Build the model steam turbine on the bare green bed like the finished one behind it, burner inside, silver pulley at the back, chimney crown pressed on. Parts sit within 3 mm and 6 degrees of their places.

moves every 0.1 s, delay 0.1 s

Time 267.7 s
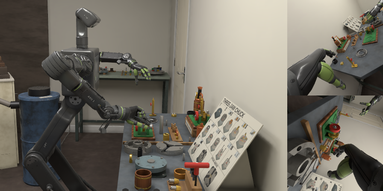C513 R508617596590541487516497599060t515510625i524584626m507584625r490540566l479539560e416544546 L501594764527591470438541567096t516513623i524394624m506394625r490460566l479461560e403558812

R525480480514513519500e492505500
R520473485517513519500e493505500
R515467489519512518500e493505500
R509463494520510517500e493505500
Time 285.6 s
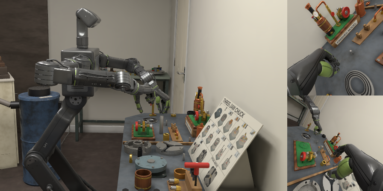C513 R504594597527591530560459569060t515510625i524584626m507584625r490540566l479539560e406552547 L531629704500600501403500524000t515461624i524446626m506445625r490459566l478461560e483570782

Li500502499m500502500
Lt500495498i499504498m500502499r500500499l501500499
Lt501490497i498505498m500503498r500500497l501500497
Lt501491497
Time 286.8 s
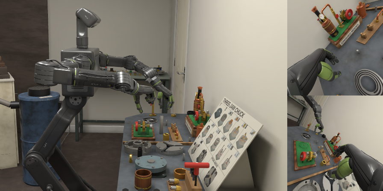C513 R504594596527591530560459569060t515510625i524584626m507584625r490540566l479539560e406552547 L537624712500600501405499532035t515479625i525429626m506429625r490460564l478461558e480566786

L529508539500511499500m500497500e489496512
L526508535500510499500e493495508
L521509528500508499500
L513513520500505500500
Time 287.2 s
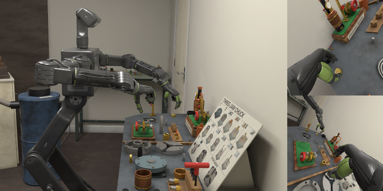C513 R504594597527591530560459569060t515510625i524584626m507584625r490540566l479539560e406552547 L549628728500600501411500546045t515483624i524424626m506423625r490460566l478461559e475564792

L506513511500503500500
L501511504
L499506501
hold
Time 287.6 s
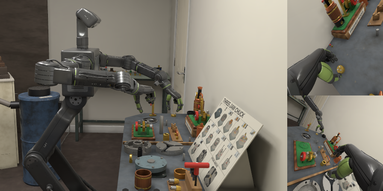C513 R504594597527591530560459569060t515510625i524584626m507584625r490540566l479539560e406552547 L551633732500600501413500549045t515483624i524424626m506423625r490460566l478461559e475566792

hold
hold
hold
L499506502
L499513503
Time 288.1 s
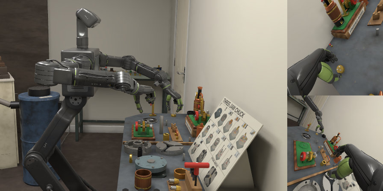C513 R504594596527591530560459569060t515510625i524584626m507584625r490540566l479539560e406552547 L551633732500600501413500549045t515483624i524424626m506423625r490460566l478461559e475566792

L499516502
L499514501499499500500
L499511501
L499507501500500500500
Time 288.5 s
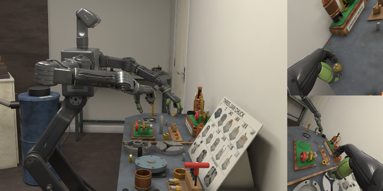C513 R504594597527591530560459569060t515510625i524584626m507584625r490540566l479539560e406552547 L551640732499600500413499548045t515483624i524424626m506423625r490460566l478461559e475569791

hold
hold
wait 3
L499500501
L499501501
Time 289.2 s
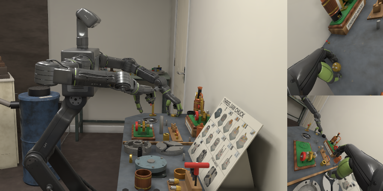C513 R504594597527591530560459569060t515510625i524584626m507584625r490540566l479539560e406552547 L551641732500600500413499549045t515483624i524424626m506423625r490460566l478461559e475570791

L499501501
hold
hold
hold
Li500499499
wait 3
L499501501
L499502501
hold
hold
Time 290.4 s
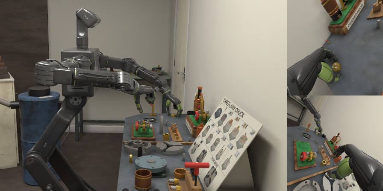C513 R504594596527591530560459569060t515510625i524584626m507584625r490540566l479539560e406552547 L551642732500600500413499549045t515483624i524423625m506423625r490460566l478461559e475570791

hold
L499502501
Li500501501
Lt501500501m500499501
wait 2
L499501501t501494500i500506500m500505500
L499500501
Lt500494500i500506500m500506500
